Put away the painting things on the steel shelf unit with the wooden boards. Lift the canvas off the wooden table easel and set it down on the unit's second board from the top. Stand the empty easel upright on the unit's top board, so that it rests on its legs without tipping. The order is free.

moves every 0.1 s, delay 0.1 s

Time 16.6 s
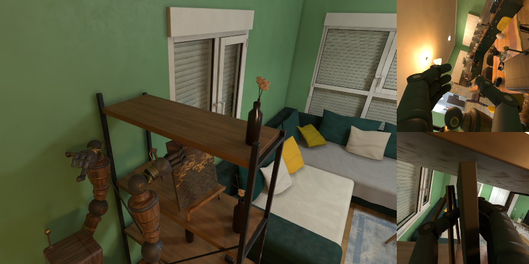C526 R481638475567483573565467432007t500488643i523513646m500513646r477512646e452732426 L383642445513491401480597488046t500533645i523470647m500470647r477470647e369732489

R500510462497499491500
R500512456501494492500
R499513453504489493500
R498513452505485494500
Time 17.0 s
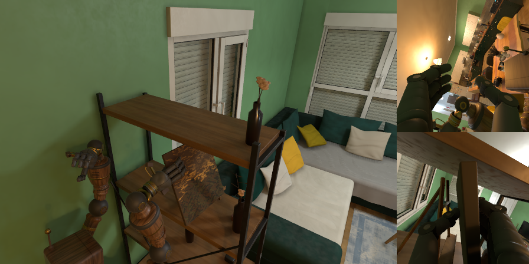C526 R480643458560476576564458436007t500488643i523513646m500513646r477512646e460738429 L383642445513491401480597488046t500533645i523470647m500470647r477470647e369732489

R496511452505484494500
R493509453503484494500
R491507456501484494500
R488505459500484493500
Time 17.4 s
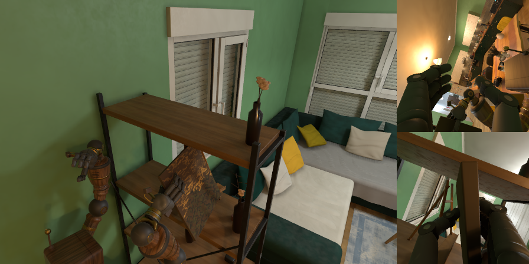C526 R478648438539467586574455449007t500488643i523513646m500513646r477512646e477742422 L383642445513491401480597488046t500533645i523470647m500470647r477470647e369732489

R486505462499484492500
R484504464498484491500
R482503465498484490500
R480502465499484489500t500522488i500482492
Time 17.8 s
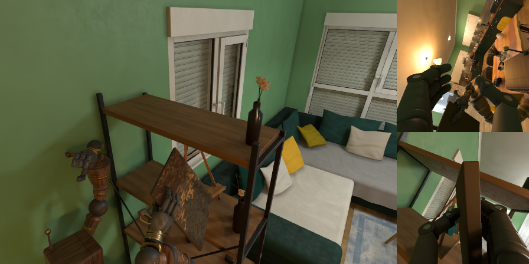C526 R471650421514466593577445468007t500488643i523513646m500513646r477512646e490741408 L383642445513491401480597488046t500533645i523470647m500470647r477470647e369732489

R479501465499484490500
R478499465500484490500
R477498466502484490500
R475497467503484490500
